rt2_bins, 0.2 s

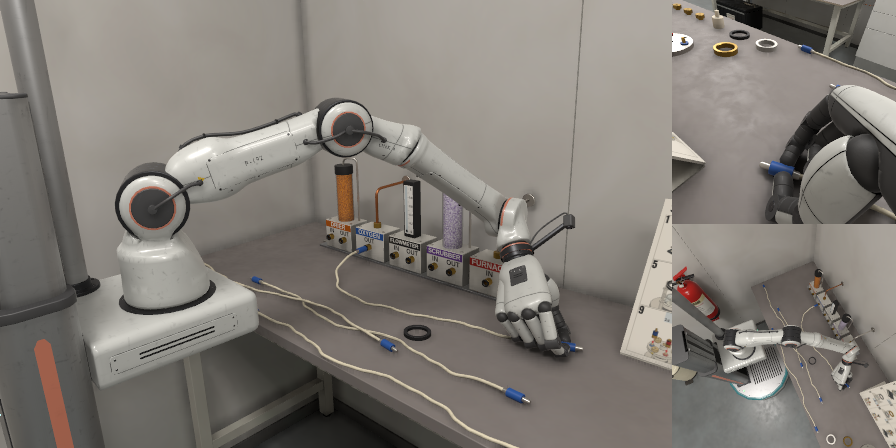R 627 -467 -3, 19 -44 -88, -92 -40 0, 0, tips 24 52 153, 26 80 156, 9 61 93, -14 58 83, -30 58 75. Base. Camera -276 -924 549, 60 75 -29, 77 -64 -5

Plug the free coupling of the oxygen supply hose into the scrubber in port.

0 128 128 128 128 128 128 255 128 129 128 128 127 128 128 129 127 128 129 127 128 128 127 128 128 128
